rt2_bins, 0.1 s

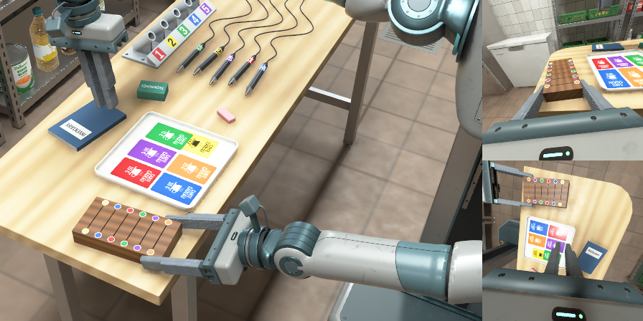R 386 -706 1029, 0 16 -99, 8 -98 -16, 13. L 521 -518 881, 10 -93 -35, -99 -10 0, 88. Camera 1133 -100 1789, -66 -29 -69, -44 90 4

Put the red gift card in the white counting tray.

0 128 128 128 128 128 128 149 128 128 128 127 128 128 28
